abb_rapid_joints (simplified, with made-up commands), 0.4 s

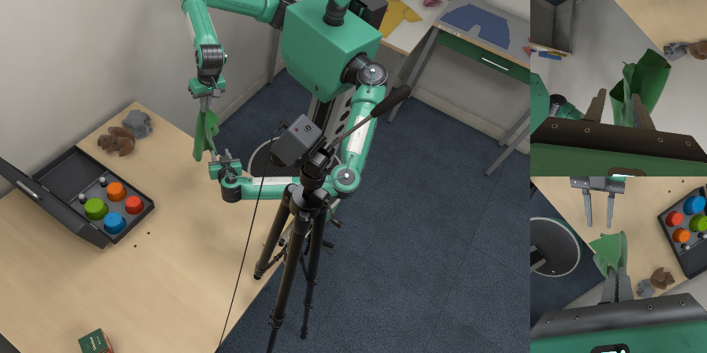R joints 114 16 -100 85 -73 88 -13, 617 -17 409, 9 -3 -100, 98 -17 10, 3. L joints 69 34 -80 74 -31 75 -92, 607 62 233, -41 -87 -28, 90 -43 0, 40. Torso joints 621. Base. Camera 1176 810 1418, -44 -39 -81, -76 64 11
T_ROB_R: MoveAbsJ [113.9,16.5,-99.9,85.3,-72.8,88.4,-13.4], v10, fine, tool0;
T_ROB_R: g_MoveTo 2.7;
T_ROB_L: MoveAbsJ [69.3,34.2,-80.1,73.9,-31.4,74.8,-92.4], v10, fine, tool0;
T_ROB_L: g_MoveTo 40.0;
Set_torso [621.3];
Set_base [0.0,0.0,0.0];

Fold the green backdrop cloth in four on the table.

T_ROB_R: MoveAbsJ [114.0,16.5,-99.9,85.2,-72.7,88.4,-13.5], v10, fine, tool0;
T_ROB_R: g_MoveTo 5.2;
T_ROB_L: MoveAbsJ [66.1,34.5,-80.0,72.4,-30.7,73.7,-95.5], v100, fine, tool0;
Set_torso [620.3];
Set_base [0.1,-0.1,0.0];
